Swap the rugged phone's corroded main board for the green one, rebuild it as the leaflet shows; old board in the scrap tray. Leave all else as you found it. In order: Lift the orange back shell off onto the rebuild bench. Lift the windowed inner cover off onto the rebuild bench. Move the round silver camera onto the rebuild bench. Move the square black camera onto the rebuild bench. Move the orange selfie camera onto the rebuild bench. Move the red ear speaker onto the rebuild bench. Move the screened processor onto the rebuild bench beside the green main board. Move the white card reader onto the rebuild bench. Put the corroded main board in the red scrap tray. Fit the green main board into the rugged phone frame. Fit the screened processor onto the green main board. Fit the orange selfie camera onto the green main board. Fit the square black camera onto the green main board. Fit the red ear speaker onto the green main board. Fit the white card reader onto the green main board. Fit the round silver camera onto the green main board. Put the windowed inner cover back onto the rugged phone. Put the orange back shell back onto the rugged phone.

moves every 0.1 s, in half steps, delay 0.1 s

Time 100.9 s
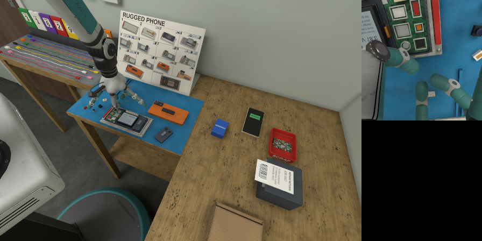C552 R439638387500600500495500600021t500482631i612464630m511516631r489515631l388464630e424487338

R525504577503552501500t500497502i502499498m501501502r499502502l499499499
R519508558503540501500t500498502i501500499
R513512534502524499500
R506512515500512500500r499501501
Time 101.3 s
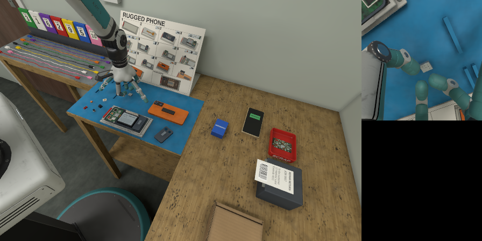C552 R444639404499600500532500595020t500482632i612464630m510515632r490514632l387463629e427495345

hold
R502500499
R501498497
hold
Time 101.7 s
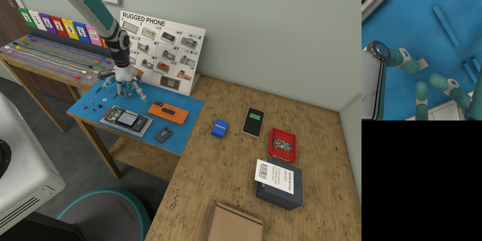C552 R445641406499600500537501593022t500481633i612463629m511515632r489515632l387463629e427497347

R499502498502500499500
R502508499502504499500
R502516499
R502520499500504500500
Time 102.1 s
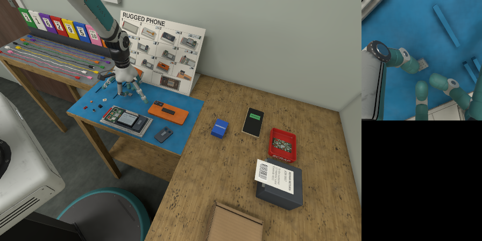C552 R445642406500600500538500593022t500481633i612463629m511515632r489515632l387463629e427498347

R501520497
R501514497
R501506497
hold
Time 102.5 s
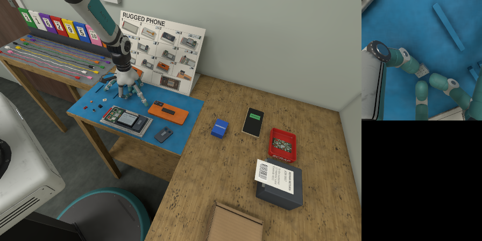C552 R445647406500600500539500592022t500481633i612463629m511515632r489515632l387463629e428501349

hold
Rt500502500m499499500r501499500
Rt500505500m497496500r503496500
Rt500505500
Rt500505500m497496500r503496500
